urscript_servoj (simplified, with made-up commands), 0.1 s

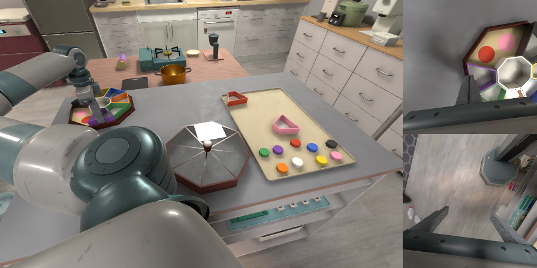R joints -13 125 28 117 -55 85 -142, 437 -394 294, 0 0 -100, 0 100 0, 128. L joints 95 138 -93 95 86 -91 -49, -2 803 39, 0 0 -100, 10 99 0, 2. Torso joints 645. Base. Head 62 44. Camera 89 73 537, 34 63 -70, 88 -47 0
right: servoj([-0.2264, 2.1765, 0.4920, 2.0489, -0.9527, 1.4757, -2.4731])
right: rq_move(0)
left: servoj([1.6636, 2.4126, -1.6173, 1.6601, 1.5058, -1.5913, -0.8553])
left: rq_move(250)
set_torso([0.645])
set_base([0.000, 0.000, 0.0000])
set_head([1.0832, 0.7696])

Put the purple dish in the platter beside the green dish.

left: servoj([1.6630, 2.4128, -1.6168, 1.6612, 1.5064, -1.5922, -0.8544])
left: rq_move(230)
set_base([0.000, 0.000, 0.0001])
